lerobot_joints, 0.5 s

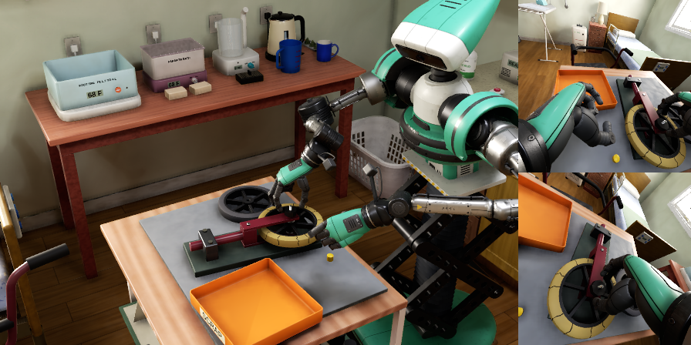R joints 74 13 -70 98 30 -102 80, 523 39 130, 0 1 -100, 98 -20 0, 47, tips 15 16 124, 23 78 125, 6 78 125, -10 40 66, -21 39 59. L joints 29 86 -32 124 65 -27 79, 512 222 164, 20 -71 -67, -96 -28 0, 23, tips 16 -21 106, 16 -73 108, 6 -44 74, -10 -40 66, -22 -39 59. Torso joints 220. Base. Camera 1032 1345 1053, -26 -82 -50, -95 32 -2
{"right_j1.pos": 74.2, "right_j2.pos": 13.2, "right_j3.pos": -69.7, "right_j4.pos": 98.2, "right_j5.pos": 29.6, "right_j6.pos": -102.3, "right_j7.pos": 79.5, "right_grip.pos": 49, "right_thumb_x.pos": 15.1, "right_thumb_y.pos": 15.9, "right_thumb_z.pos": 124.4, "right_index_x.pos": 23.5, "right_index_y.pos": 77.6, "right_index_z.pos": 125.4, "right_middle_x.pos": 6.1, "right_middle_y.pos": 78.2, "right_middle_z.pos": 125.1, "right_ring_x.pos": -10.1, "right_ring_y.pos": 39.9, "right_ring_z.pos": 65.9, "right_little_x.pos": -21.0, "right_little_y.pos": 39.5, "right_little_z.pos": 59.4, "left_j1.pos": 29.1, "left_j2.pos": 85.8, "left_j3.pos": -31.5, "left_j4.pos": 124.0, "left_j5.pos": 65.1, "left_j6.pos": -26.6, "left_j7.pos": 79.2, "left_grip.pos": 24, "left_thumb_x.pos": 16.0, "left_thumb_y.pos": -20.8, "left_thumb_z.pos": 106.0, "left_index_x.pos": 16.4, "left_index_y.pos": -73.4, "left_index_z.pos": 107.6, "left_middle_x.pos": 6.2, "left_middle_y.pos": -43.6, "left_middle_z.pos": 74.1, "left_ring_x.pos": -9.8, "left_ring_y.pos": -40.2, "left_ring_z.pos": 65.9, "left_little_x.pos": -21.5, "left_little_y.pos": -39.3, "left_little_z.pos": 59.3, "t1.pos": 219.7, "forward.pos": 0.0, "left.pos": 0.0, "turn_left.pos": 0.0}

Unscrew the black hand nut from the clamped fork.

{"right_j1.pos": 72.7, "right_j2.pos": 13.5, "right_j3.pos": -70.7, "right_j4.pos": 97.9, "right_j5.pos": 28.3, "right_j6.pos": -100.7, "right_j7.pos": 80.0, "right_grip.pos": 44, "right_thumb_x.pos": 15.3, "right_thumb_y.pos": 18.6, "right_thumb_z.pos": 124.3, "right_index_x.pos": 23.5, "right_index_y.pos": 75.3, "right_index_z.pos": 125.4, "right_middle_x.pos": 6.1, "right_middle_y.pos": 75.8, "right_middle_z.pos": 125.0, "right_ring_x.pos": -10.1, "right_ring_y.pos": 40.5, "right_ring_z.pos": 66.2, "right_little_x.pos": -21.0, "right_little_y.pos": 38.4, "right_little_z.pos": 59.4, "left_j1.pos": 29.1, "left_j2.pos": 85.8, "left_j3.pos": -31.5, "left_j4.pos": 124.0, "left_j5.pos": 65.1, "left_j6.pos": -26.6, "left_j7.pos": 79.2, "left_grip.pos": 23, "left_thumb_x.pos": 15.9, "left_thumb_y.pos": -20.6, "left_thumb_z.pos": 106.0, "left_index_x.pos": 16.2, "left_index_y.pos": -73.3, "left_index_z.pos": 107.5, "left_middle_x.pos": 6.3, "left_middle_y.pos": -43.6, "left_middle_z.pos": 74.2, "left_ring_x.pos": -9.9, "left_ring_y.pos": -40.1, "left_ring_z.pos": 65.3, "left_little_x.pos": -21.3, "left_little_y.pos": -39.4, "left_little_z.pos": 59.4, "t1.pos": 219.7, "forward.pos": -0.1, "left.pos": 0.0, "turn_left.pos": 0.0}
